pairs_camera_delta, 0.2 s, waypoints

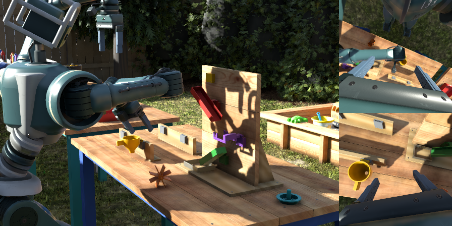R -111 63 1950, 50 76 41, 73 -11 -68, 92. L -213 -231 1815, 0 98 20, -61 -15 78, 110. Base. Camera 594, -1 -98 -19

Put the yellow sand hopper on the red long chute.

R: position x=-35 y=+7 z=+43 rotation rx=+7.9 ry=+8.5 rz=+0.1 | L: position x=+0 y=+0 z=+0 rotation rx=-0.1 ry=+0.0 rz=+0.0 | base forward=+0 left=+0 turn_left=+0.0
